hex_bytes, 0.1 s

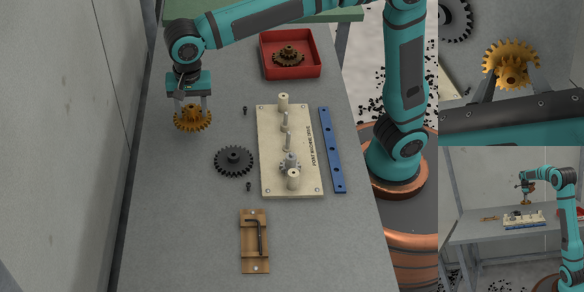R -104 884 948, 0 100 0, -100 0 -3, 54. Camera 971, -3 73 68, 100 4 0

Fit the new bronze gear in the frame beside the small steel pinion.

82A7887978008008009AD
